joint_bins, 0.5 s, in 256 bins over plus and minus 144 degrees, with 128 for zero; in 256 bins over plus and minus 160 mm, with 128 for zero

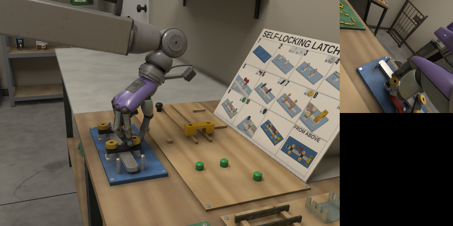R joints -64 79 268 -13 -113 159, 378 548 49, 1 0 -100, -10 -99 0, 21, tips 14 28 122, 24 64 123, 6 64 123, -8 29 64, -17 31 57. Torso joints 705. Base. Camera 919 89 376, -64 68 -35, 72 69 3

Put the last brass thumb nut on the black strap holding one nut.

128 128 130 129 127 129 80 128 123 128 128 133 128 128 132 128 129 128 129 129 128 128 128 128 128 128
